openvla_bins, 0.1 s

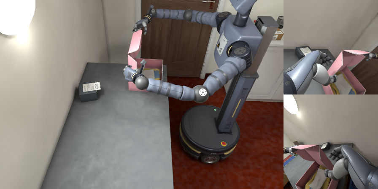R -5 -455 1632, 9 94 -32, -99 5 -13, 42, tips 14 18 124, 21 76 125, 4 75 125, -13 76 122, -27 78 109. L -44 -156 1329, 26 -28 92, 95 26 -19, 42, tips 14 -18 124, 21 -75 126, 4 -75 125, -13 -76 122, -28 -78 110. Base. Camera 1879, 1 -71 -70

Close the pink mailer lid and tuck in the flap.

122 128 127 127 127 125 113 128 128 128 128 128 128 128 128 128 128 128 128 128 129 128 121 125 129 127 132 129 114 128 128 128 128 128 128 128 127 128 128 127 128 128 128 128 128 128 128
